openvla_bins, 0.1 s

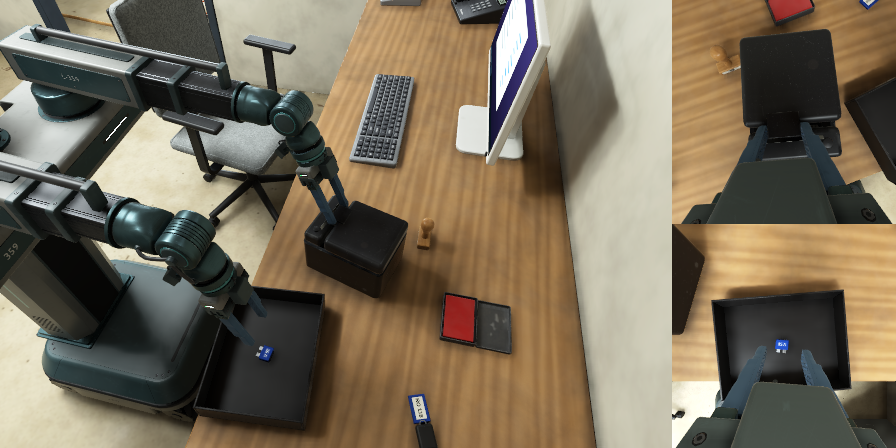R -147 182 791, 28 67 69, -30 74 -60, 46. L 2 -30 950, 35 73 59, -49 68 -54, 44. Camera 864, -1 -63 -78

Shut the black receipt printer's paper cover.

128 128 128 128 128 128 147 128 127 128 128 129 127 124
